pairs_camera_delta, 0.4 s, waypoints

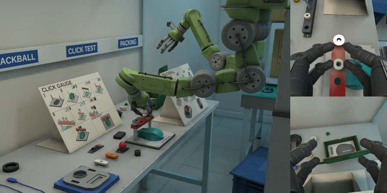R 114 -285 1871, -58 63 53, 53 -21 82, 74, tips 18 -45 146, 18 45 147, -18 45 147, -18 -45 147. L 2 69 1474, 30 56 77, 89 12 -44, 15, tips 19 16 147, 18 -16 147, -18 -16 146, -18 17 147. Base. Camera 562, 1 -97 -25

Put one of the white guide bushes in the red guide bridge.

R: position x=+0 y=+0 z=+0 grip=+1 thumb thumb_x=+0 thumb_y=+0 thumb_z=+0 index index_x=+0 index_y=+0 index_z=+0 middle middle_x=+0 middle_y=-1 middle_z=+0 ring ring_x=+0 ring_y=+0 ring_z=+0 | L: position x=+0 y=+13 z=+3 grip=+1 thumb thumb_x=+0 thumb_y=+0 thumb_z=+0 middle middle_x=+0 middle_y=+13 middle_z=-5 ring ring_x=+0 ring_y=-13 ring_z=-5 | base forward=+0 left=+0 turn_left=+0.0
